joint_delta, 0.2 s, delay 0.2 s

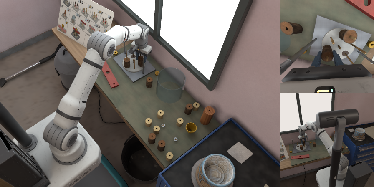R joints -18 52 74 0 54 2, 688 209 89, 0 0 -100, -29 96 0, 37. Torso joints 529. Base. Camera 8 -555 1285, 36 41 -84, 75 -66 0

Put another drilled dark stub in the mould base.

R501504503500493499519 B500500500
